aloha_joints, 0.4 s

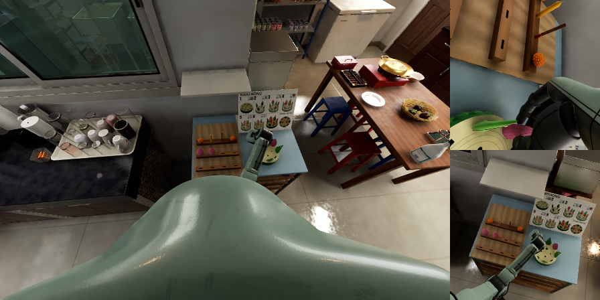R joints 29 20 73 16 -64 -91, 644 -276 81, 18 -53 -83, 67 68 -29, 19, tips 20 37 149, 31 75 150, 8 75 150, -14 48 79. Torso joints 789. Camera 97 -6 952, 50 -4 -86, -8 -100 0
[0.498, 0.351, 1.278, 0.279, -1.118, -1.596, 0.16, 0.020, 0.037, 0.149, 0.031, 0.075, 0.150, 0.008, 0.075, 0.150, -0.014, 0.048, 0.079, 0.789]

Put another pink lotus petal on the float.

[0.450, 0.363, 1.397, 0.226, -1.251, -1.473, 0.16, 0.020, 0.037, 0.149, 0.031, 0.076, 0.150, 0.008, 0.075, 0.150, -0.014, 0.048, 0.079, 0.789]
